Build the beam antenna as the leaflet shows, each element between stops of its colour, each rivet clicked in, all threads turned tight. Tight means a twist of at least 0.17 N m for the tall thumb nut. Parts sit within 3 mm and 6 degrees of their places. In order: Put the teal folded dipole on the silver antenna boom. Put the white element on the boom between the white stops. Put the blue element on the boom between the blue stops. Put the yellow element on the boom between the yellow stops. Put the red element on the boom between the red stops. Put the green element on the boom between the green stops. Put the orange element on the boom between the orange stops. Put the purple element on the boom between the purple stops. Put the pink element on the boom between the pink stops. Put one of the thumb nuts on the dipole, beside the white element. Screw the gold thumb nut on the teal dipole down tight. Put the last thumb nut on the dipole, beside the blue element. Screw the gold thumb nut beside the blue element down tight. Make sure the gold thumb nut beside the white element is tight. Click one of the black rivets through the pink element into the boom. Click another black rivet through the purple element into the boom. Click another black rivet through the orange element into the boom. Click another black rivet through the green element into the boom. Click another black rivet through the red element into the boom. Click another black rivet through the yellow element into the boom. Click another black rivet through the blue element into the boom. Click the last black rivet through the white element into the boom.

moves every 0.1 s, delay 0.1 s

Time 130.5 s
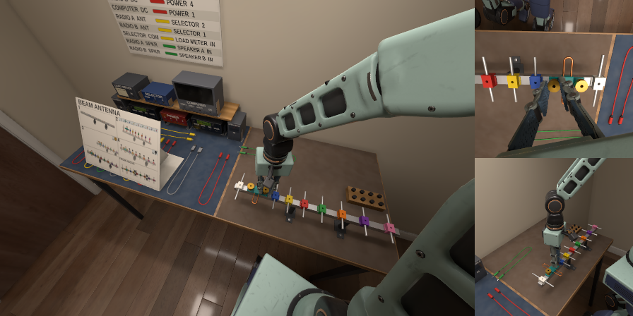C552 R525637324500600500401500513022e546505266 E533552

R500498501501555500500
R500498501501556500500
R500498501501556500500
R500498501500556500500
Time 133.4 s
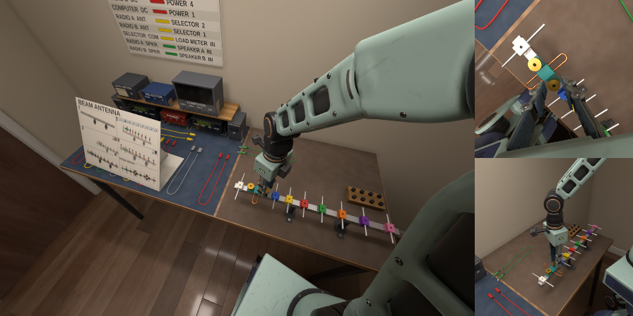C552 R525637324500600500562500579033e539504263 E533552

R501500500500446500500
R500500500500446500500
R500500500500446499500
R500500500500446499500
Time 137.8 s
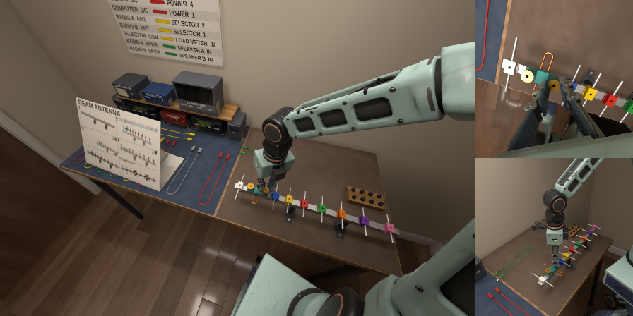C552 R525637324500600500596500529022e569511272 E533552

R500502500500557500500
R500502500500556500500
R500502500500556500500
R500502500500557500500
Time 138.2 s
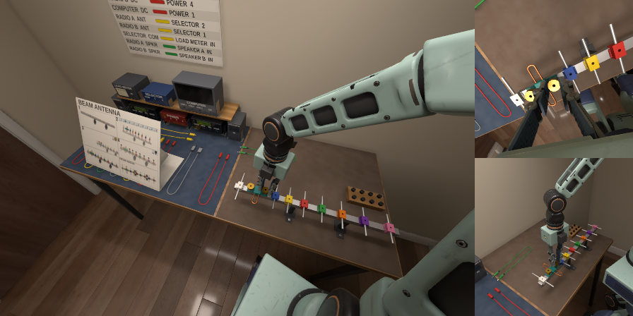C552 R525637324500600500587500450022e560508269 E533552

R500502500500556500500
R500502500500557500500
R500501500500557500500
R499501500500556500500
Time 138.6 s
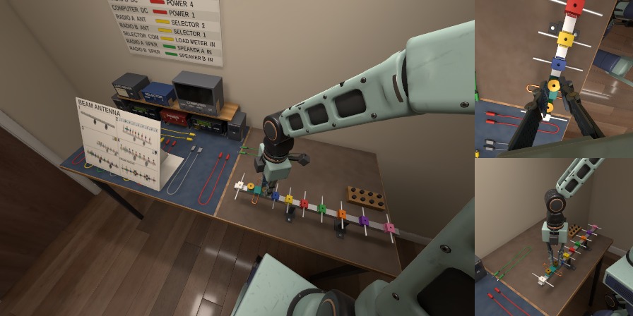C552 R525637324500600500510500401022e554506267 E533552

R499501501500557500500
R500501501500556500500
R500501501500557500500
R500501501500555500500
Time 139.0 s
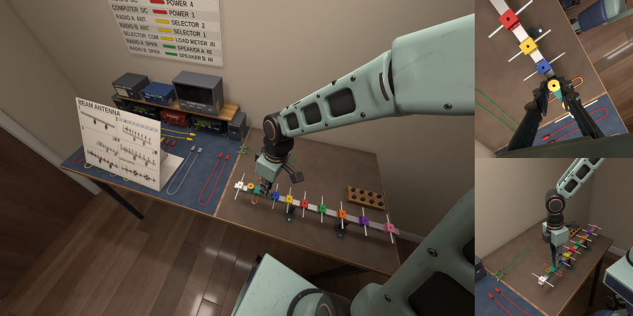C552 R525637324500600500441500419022e549505266 E533552

R500501501500556500500
R500501501500555500500
R500501501501555500500
R500501501501555500500
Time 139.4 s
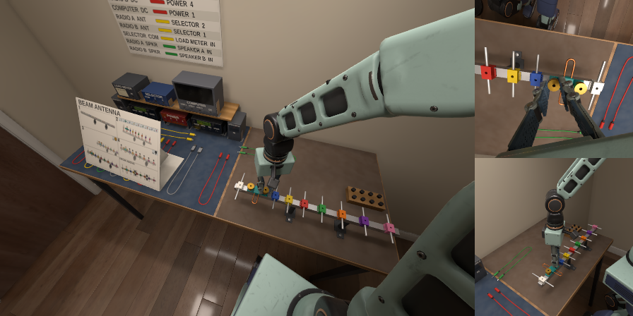C552 R525637324500600500401500489022e546505265 E533552

R500501501500557500500
R500501501500557500500
R500501501500556500500
R500501501500556500500
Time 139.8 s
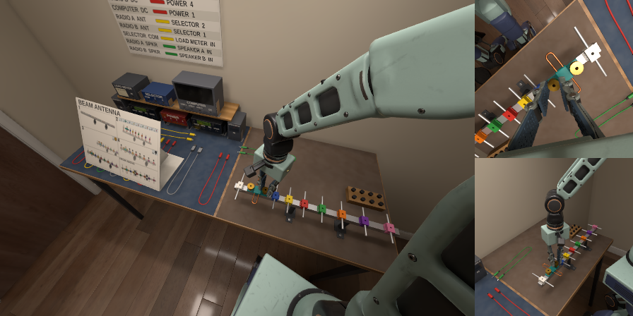C552 R525637324500600500425500566022e543505265 E533552

R500501501500555500500
R500501501500555500500
R500501500500556500500
R500501500500556500500
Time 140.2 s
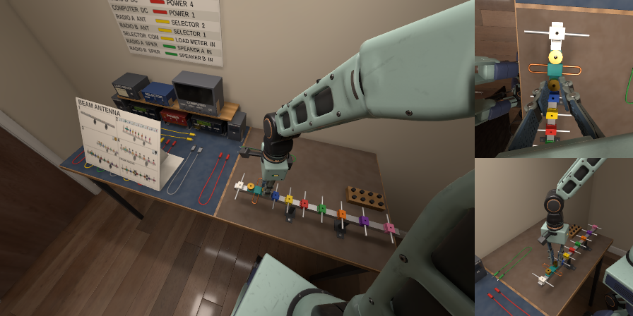C552 R525637324500600500499500600022e540505264 E533552

R500501500500556500500
R500501500500551500500
R500501500500532500500
R500500500500512500500
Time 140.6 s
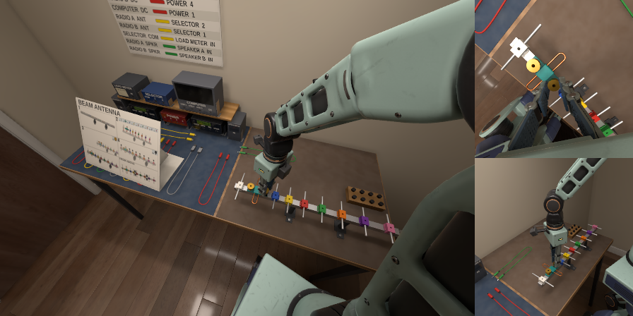C552 R525637324500600500579500562022e538505264 E533552

hold
hold
R500501500500496500511
R500501500500490500500
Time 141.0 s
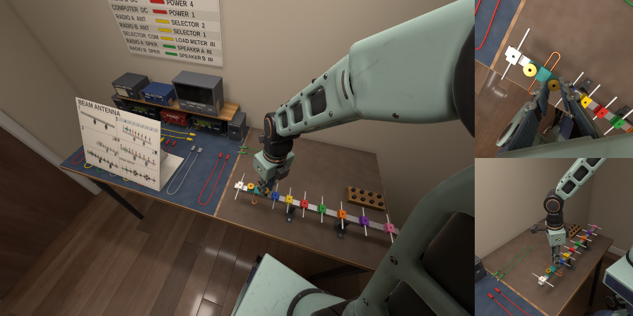C552 R525637324500600500585500553022e538505264 E533552

R500501500500473500500
R500501500500456500500
R500500500500448500500
R500500500500447500500
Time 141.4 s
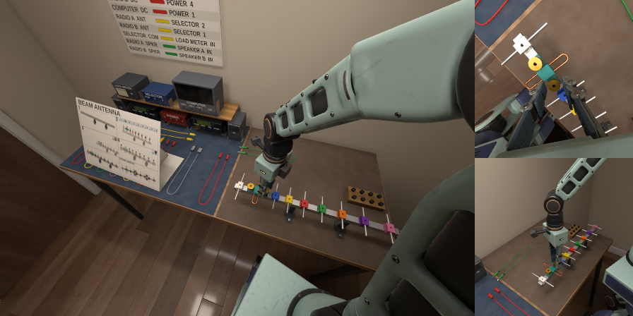C552 R525638324500600500558500581033e539505264 E533552

R500500500500447500500
R500500500500446500500
R500500500500447500500
R500500500500447500500
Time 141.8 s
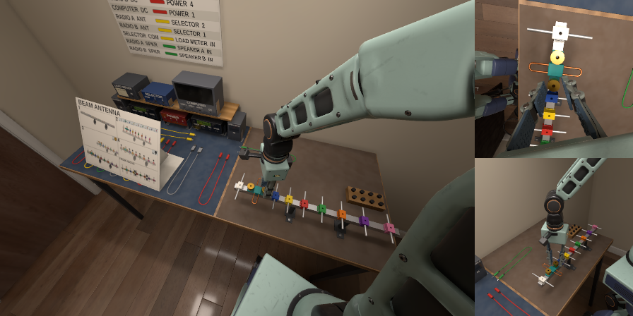C552 R525637324500600500492500600033e541505265 E533552

R500500500500447500500
R500500500500446500500
R500500500500446500500
R500500500500448500500
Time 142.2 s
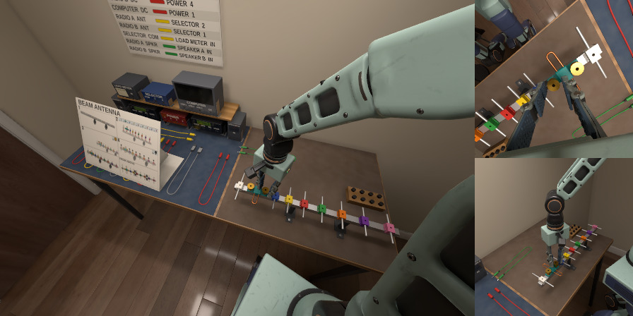C552 R525637324500600500416500555033e543505265 E533552

R500500500500447500500
R500500500500446500500
R500500500500446499500
R500500500500447499500
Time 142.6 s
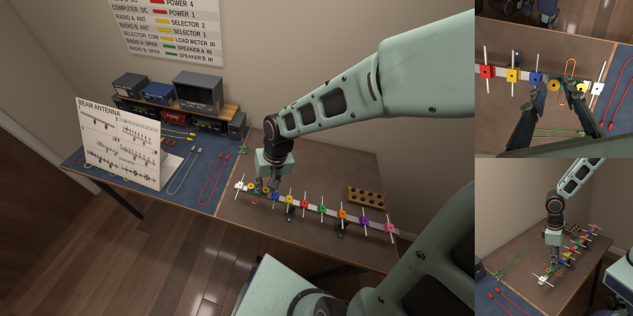C552 R525637324500600500401500488033e546505265 E533552

R500500500500446500500
R500500500499447500500e512503504
R500501500499447500500
R500501501500447500500
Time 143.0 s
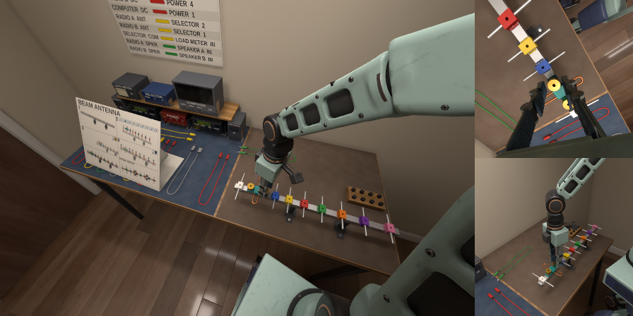C552 R525637324500600500440500420033e550506267 E533552

R500500500500446500500
R500500499500447500500
R500500500500447500500
R501500500500446500500
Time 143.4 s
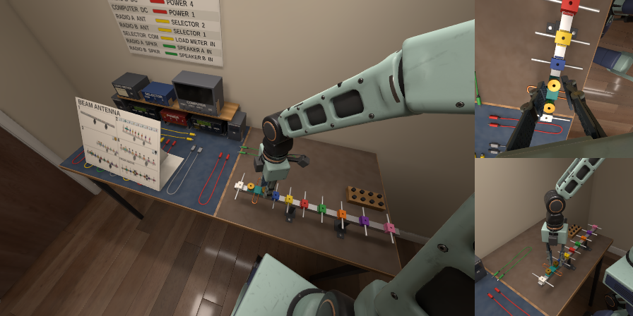C552 R525637324500600500524500403033e555506268 E533552

R500500500500447500500
R500500500500447500500
R500500500500447500500
R500500500500447500500
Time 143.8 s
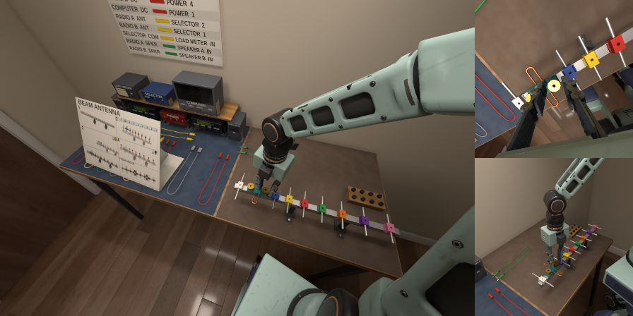C552 R525637324500600500587500451033e561508270 E533552

R500501500500447500500
R500501500500449500500
R500500500500462500500
R500500500500475500483e515508506
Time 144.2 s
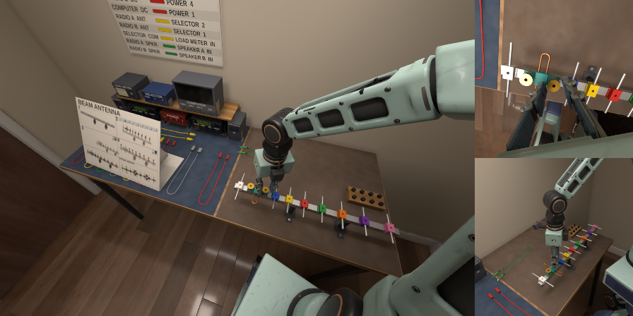C552 R525637324500600500598500518033e569512272 E533552

R500500500500485500500
R501500501500491500500e510506504
R500500500
R501500500500499500500
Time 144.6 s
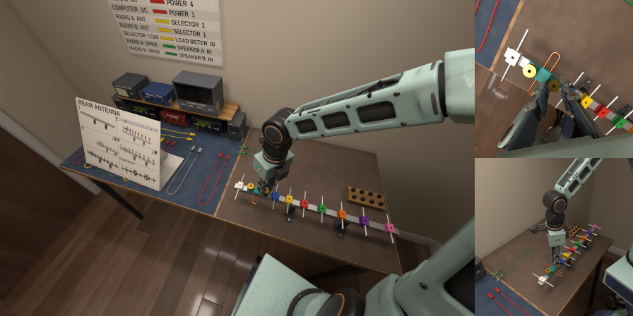C552 R525637324500600500585500552023e575514274 E533552

hold
R501500500500500500492
hold
hold
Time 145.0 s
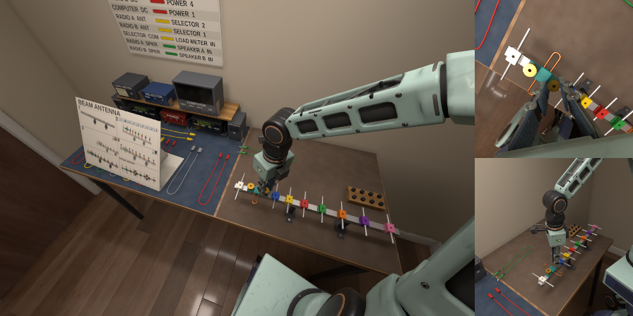C552 R525637324500600500584500554022e575515274 E533552

R501500500500524500500
R501500500500547500500
R501500500500556500500
R500500500500557500500
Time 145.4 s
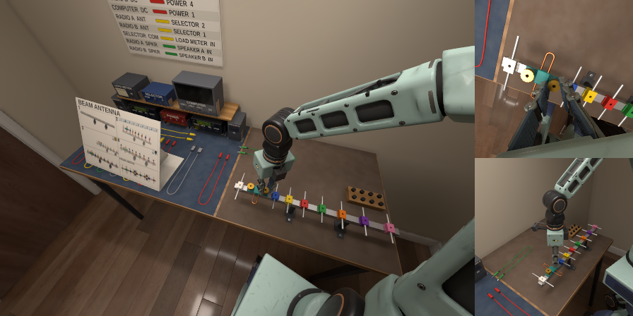C552 R525637324500600500594500534022e571513273 E533552

R500500500500556500500
R500500500500556500500
R500500500500555500500
R500500500500556500500
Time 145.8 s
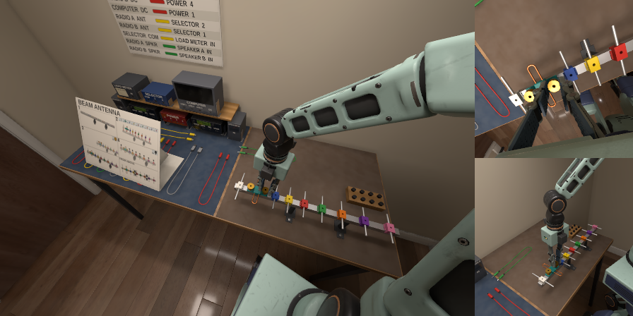C552 R525638324500600500582500443022e562508270 E533552

R500500500500556500500
R499499500500555500500
R499499500500555500500
R499499500500556500500
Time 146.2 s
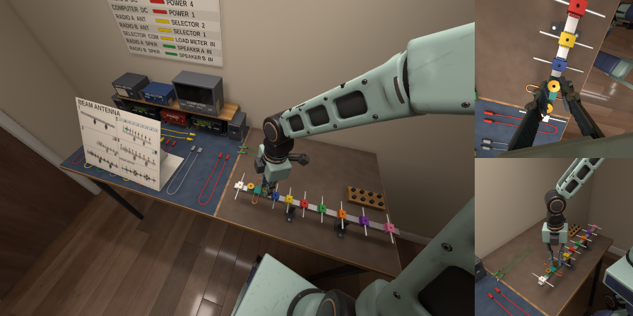C552 R525638324500600500513500401022e555506268 E533552

R499499501500555500500
R499499501500556500500
R499499501500556500500
R499499501500556500500
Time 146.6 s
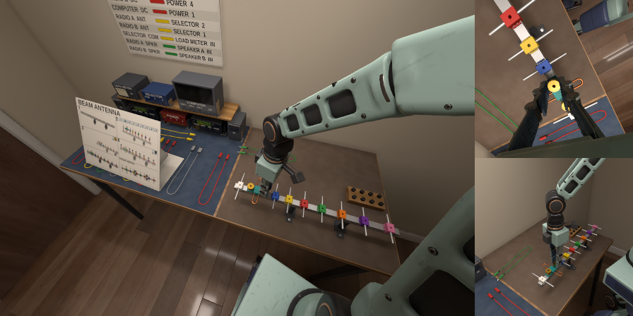C552 R525638324500600500436500424022e550506267 E533552

R499499501500555500500
R500499501501556500500
R500499501501555500500
R500499501500555500500
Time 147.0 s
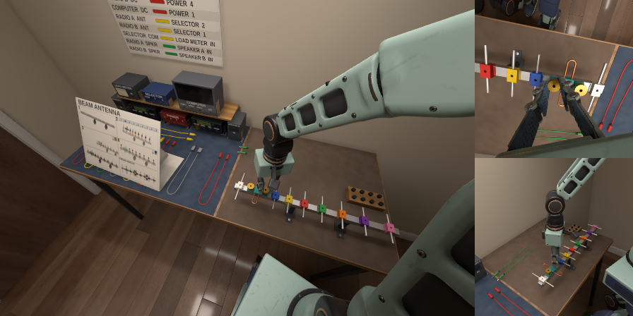C552 R525638324500600500400500497022e546505266 E533552

R500499501500555500500
R500499501501556500500
R500499501501555500500
R500499501501556500500
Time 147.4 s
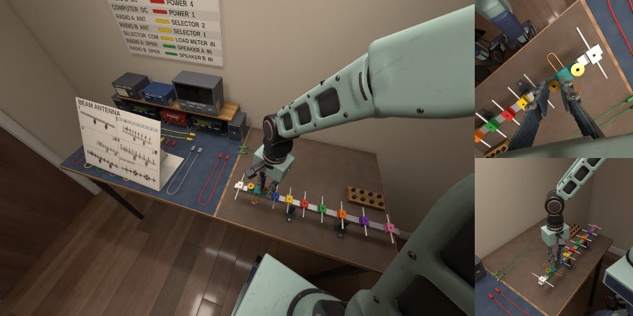C552 R525638324500600500430500571022e543505265 E533552

R501499501500556500500
R501499501500556500500
R501499501501556500500
R501499500501556500500
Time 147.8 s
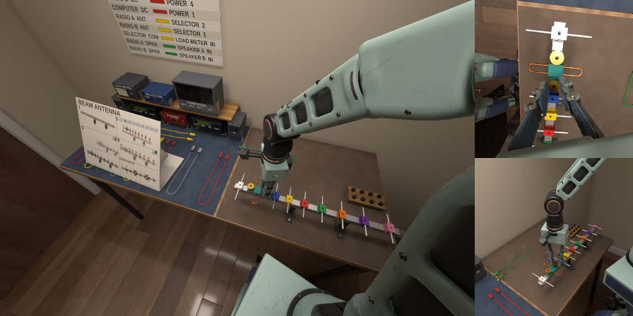C552 R525638324500600500506500600022e541505265 E533552

R501499500500555500500
R501499500500552500500
R500499500500532499500
R500499500500512499500
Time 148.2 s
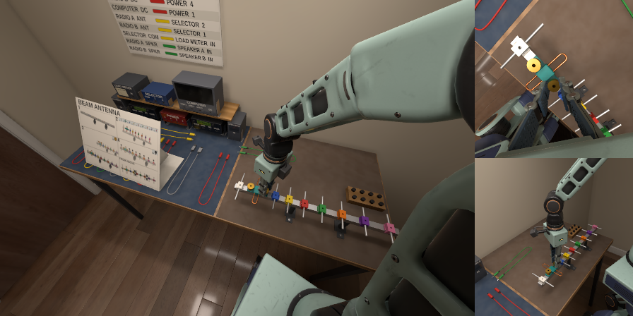C552 R525638324500600500576500565022e538505264 E533552

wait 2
R500498500500500500500
hold
R500499500500498500511
R500499500500495500500
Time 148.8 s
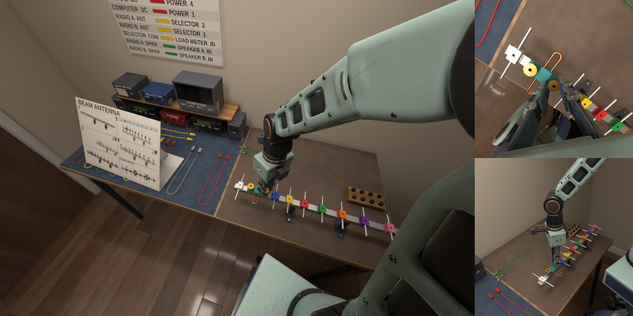C552 R525638324500600500583500556022e538505264 E533552

R500499500500482500500
R500501499500464500500
R501501499500452500500
R500500500500446500500
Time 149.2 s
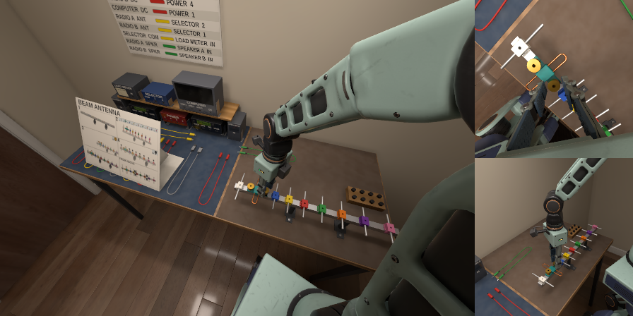C552 R525638324500600500564500577033e538505264 E533552

R500500500500447500500
R500500500500446500500
R500500500500446500500
R500500500500445500500
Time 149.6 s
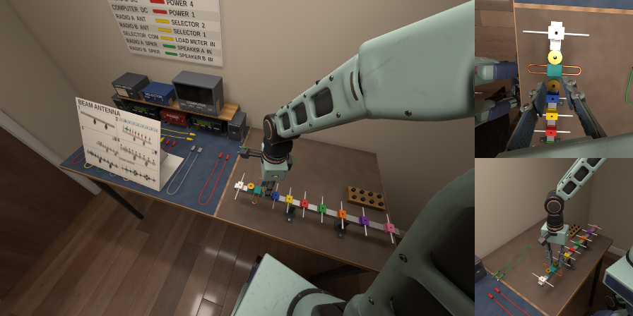C552 R525638324500600500490500599033e541505264 E533552

R500501500500446500500
R500500500500447500500
R500500500500446499500
R500500500500446499500
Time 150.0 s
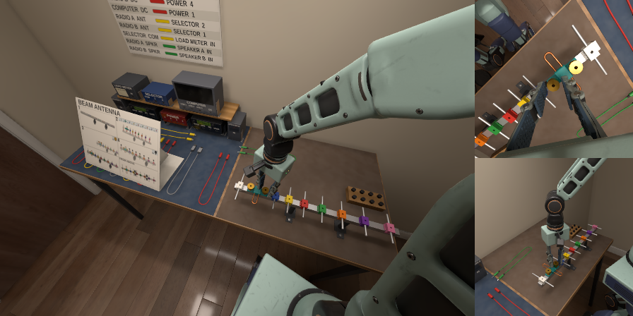C552 R525638324500600500421499561033e543505265 E533552

R500500499499446500500
R501500500499447500500
R500500500500446500500
R500500500500447500500
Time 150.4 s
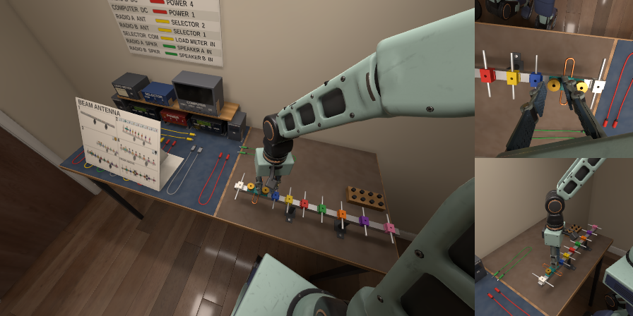C552 R525638324500600500401500484033e546505266 E533552

R500500500500446500500e512502503
R500500500500446500500
R500500500500446500500
R500500500500447500500
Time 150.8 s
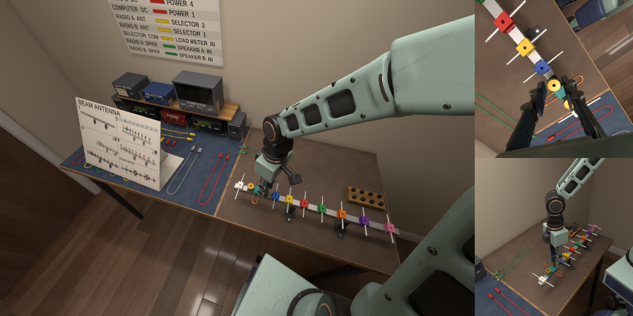C552 R525638324500600500443500418033e551506267 E533552

R500500500500447500500
R500500500500446500500
R500500500500445500500
R500500500500447499500
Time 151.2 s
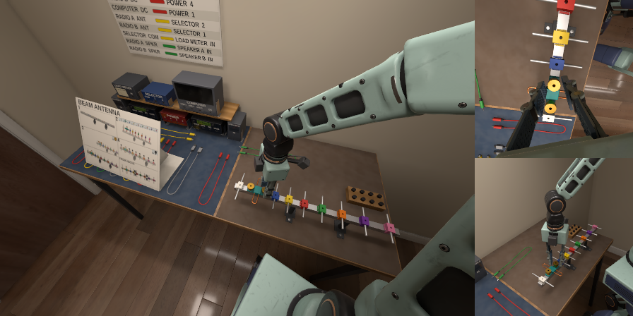C552 R525638324499600500510500400033e555507268 E533552

R500500500500448499500
R500500500500447500500
R500501500500455500500
R500501500500469500500
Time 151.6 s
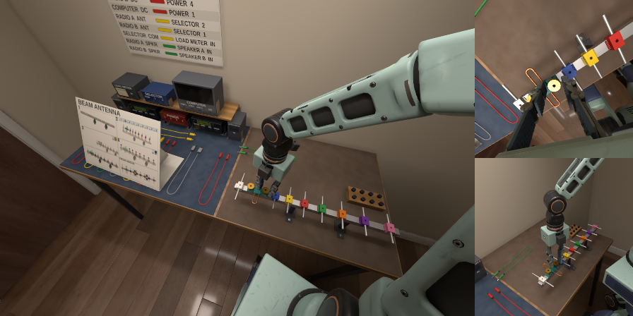C552 R525637324500600500585500447033e561508270 E533552

R500500500499481500483
R500500500500488500500
R500500500500493500500
hold
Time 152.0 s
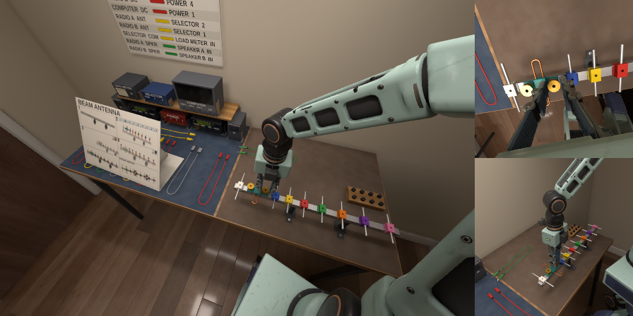C552 R525638324500600500597500477026e565510271 E533552

hold
R500500500500500500492
hold
hold
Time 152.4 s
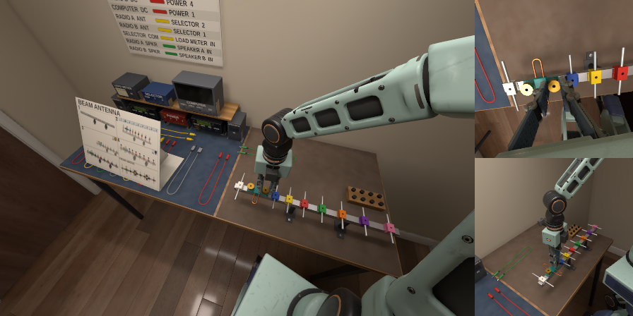C552 R525638324500600500598500481022e565510271 E533552

R500500500500522500500
R500500500500545500500
R500500500500553500500
R500500500500552500500
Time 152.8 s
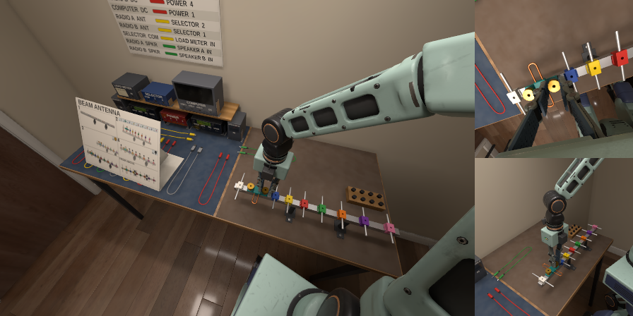C552 R525638324500600500587500450022e562509270 E533552

R500500500500554500500
R499500500500553500500
R499499500501552500500
R499499500501554500500
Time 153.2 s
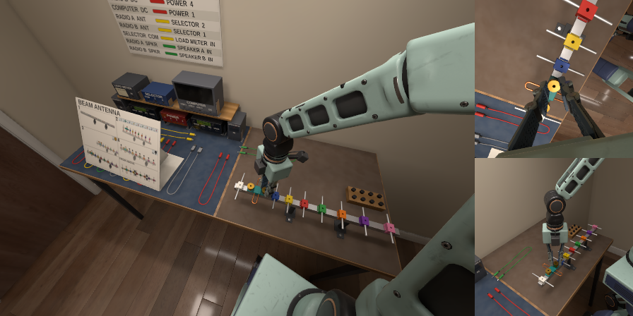C552 R525638324500600499526500403022e555507269 E533552

R499499500500553500500
R499499501500552500500
R499499501501553500500
R499499501501554500500
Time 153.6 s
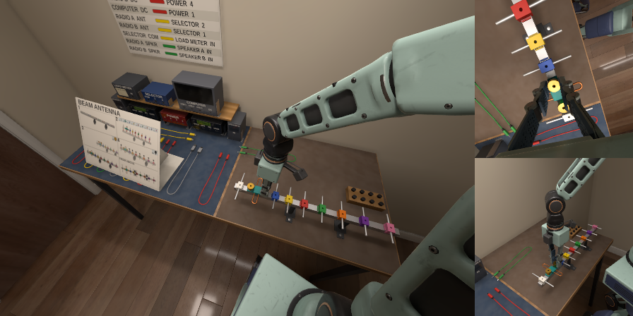C552 R525638324500600500458500409022e550506267 E533552

R499499501501554500500
R499499501501554500500
R500499501501553500500
R500499501500554500500
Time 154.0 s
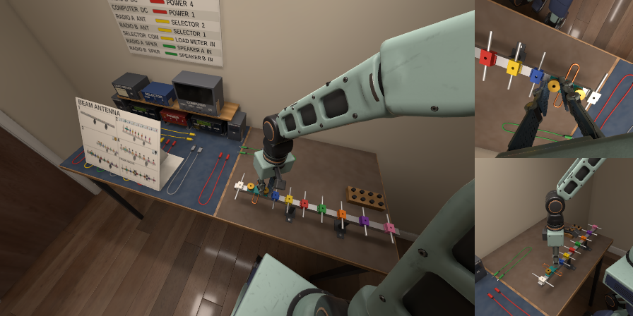C552 R525638324500600500403500477022e547505266 E533552

R500499501500553500500
R500499501501551500500
R500499501501543500500
R500499501501535500500
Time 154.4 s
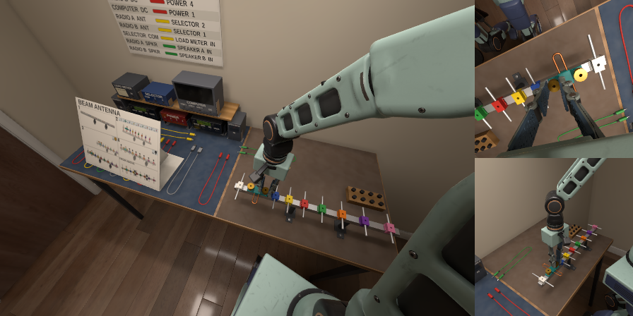C552 R525638324500600500415500553022e544505265 E533552

R500499501500530500500
R501499501500528500500
R501499501501518500500
hold
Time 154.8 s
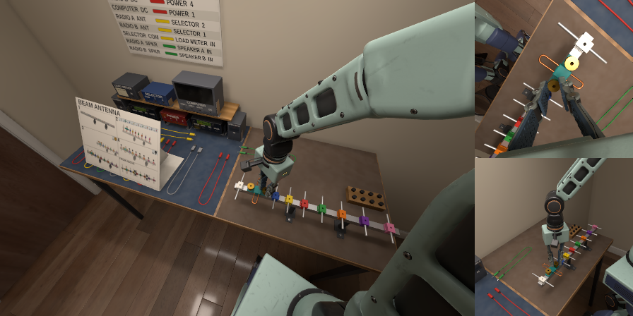C552 R525638324500600500449500586022e542505265 E533552

hold
R501499501500513500500
R501499501500524500500
R501499501500518500500
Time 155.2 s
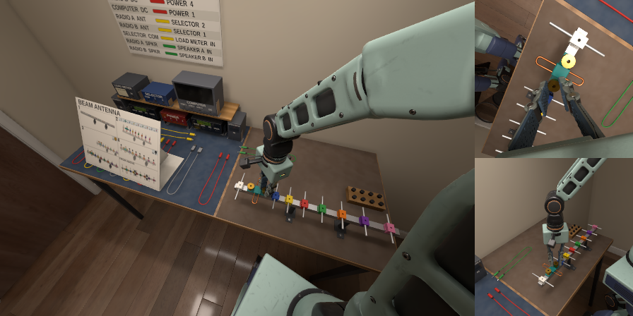C552 R525638324500600500457500590022e542505265 E533552

hold
hold
R501499501501505499500
R501499501501509499500
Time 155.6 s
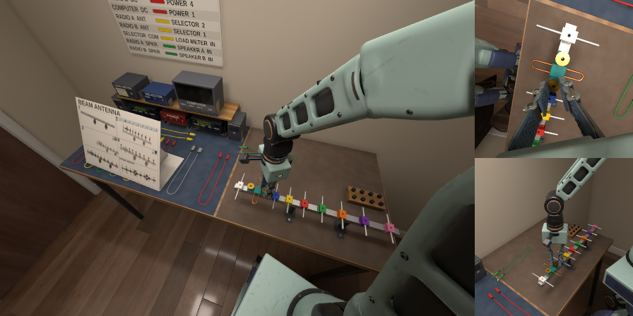C552 R525638324500600500477500597022e541505265 E533552

R501499501500507500500
hold
hold
R501499501500501500510
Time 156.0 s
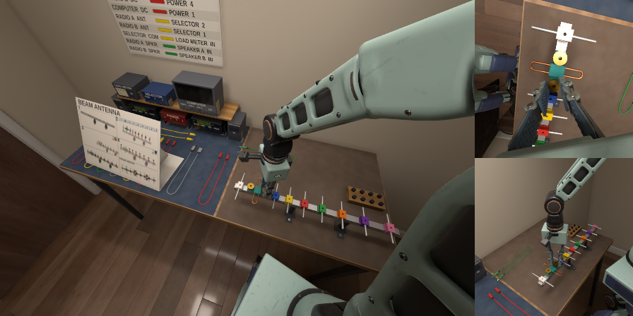C552 R525638324500600500485500599022e541505265 E533552

hold
hold
R500500499
R500499499
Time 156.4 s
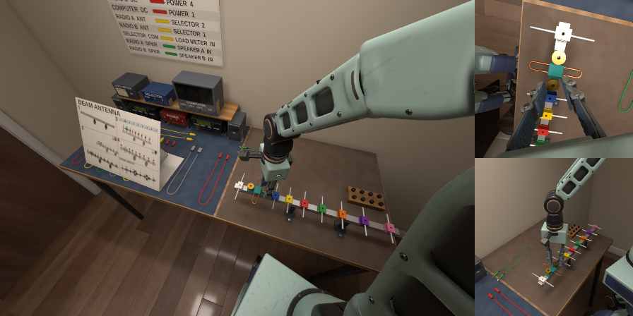C552 R525638324500600500485500599032e541505265 E533552

R500493499
R499487500500498500500
R494486502500493500500
R489490504500488500500
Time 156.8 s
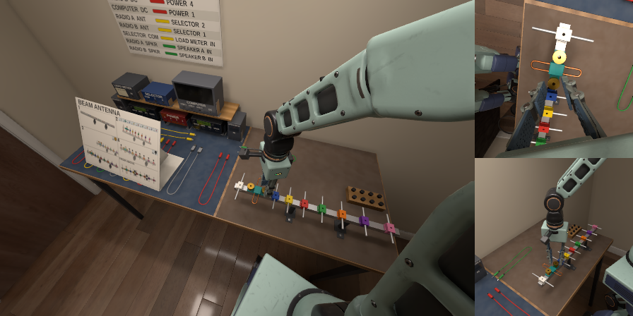C552 R525635324500600500484500599032e541504263 E533552

R485495504500486500500
R483498505500485500500
R482501506500484500500
R482503506500484500500
